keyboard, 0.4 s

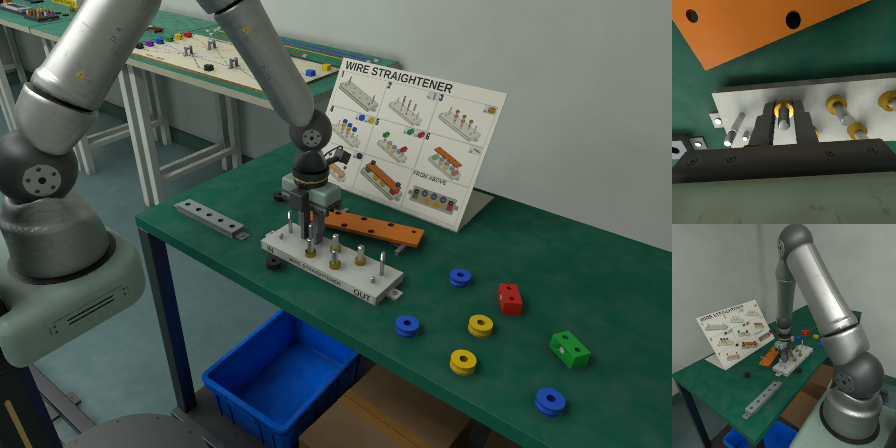R -42 593 887, 0 100 0, 79 0 -62, 21. Base. Camera 627, 1 54 84, 100 -1 0

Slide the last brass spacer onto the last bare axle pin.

> f1 w1 z31
